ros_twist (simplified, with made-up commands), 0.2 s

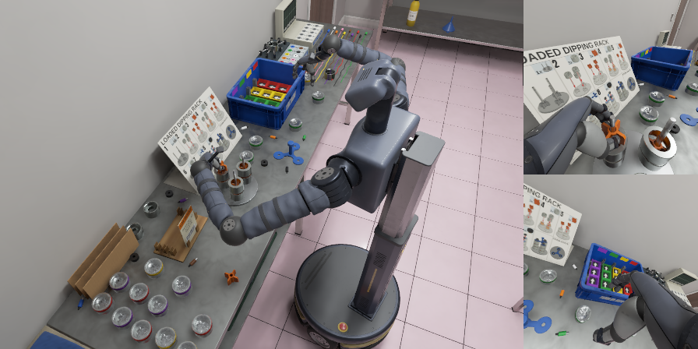R 520 -330 312, 1 10 -100, 99 -10 0, 80, tips 15 -1 125, 23 94 126, 6 94 125, -10 40 66, -22 39 60. L 605 177 138, -16 -55 -82, -94 35 -5, 17, tips 15 -32 124, 23 -64 125, 6 -64 125, -10 -43 55, -22 -42 51. Base. Camera -246 944 1305, 43 -52 -74, -80 -60 -4

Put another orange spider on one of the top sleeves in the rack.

right_twist: {linear: {x: 0.000, y: 0.000, z: 0.000}, angular: {x: 0.00, y: 0.00, z: 0.00}}
right_gripper: {position: 0.080}
right_thumb: {thumb_x: 0.000, thumb_y: 0.000, thumb_z: 0.000}
right_index: {index_x: 0.000, index_y: 0.000, index_z: 0.000}
right_middle: {middle_x: 0.000, middle_y: 0.000, middle_z: 0.000}
right_ring: {ring_x: 0.000, ring_y: 0.000, ring_z: 0.000}
right_little: {little_x: 0.000, little_y: 0.000, little_z: 0.000}
left_twist: {linear: {x: 0.004, y: 0.001, z: -0.018}, angular: {x: 0.00, y: 0.00, z: 0.00}}
left_gripper: {position: 0.002}
left_thumb: {thumb_x: 0.000, thumb_y: -0.004, thumb_z: 0.000}
left_index: {index_x: -0.001, index_y: 0.007, index_z: -0.002}
left_middle: {middle_x: 0.002, middle_y: 0.003, middle_z: -0.002}
left_ring: {ring_x: 0.000, ring_y: 0.000, ring_z: 0.000}
left_little: {little_x: 0.000, little_y: 0.000, little_z: 0.000}
cmd_vel: {linear: {x: 0.000, y: 0.000}, angular: {z: 0.00}}
